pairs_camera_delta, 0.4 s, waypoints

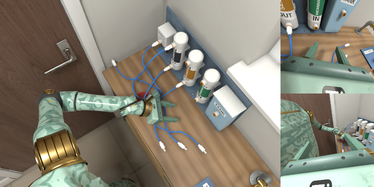R 145 350 644, -60 -69 40, 79 -59 17, 110. L 138 80 1058, 88 16 44, 10 85 -51, 58. Base. Camera 1103, -6 -39 -92

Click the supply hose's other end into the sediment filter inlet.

R: position x=+0 y=+0 z=+0 | L: position x=+16 y=+99 z=-14 rotation rx=+7.9 ry=+8.1 rz=+21.9 | base forward=+0 left=+0 turn_left=+0.0
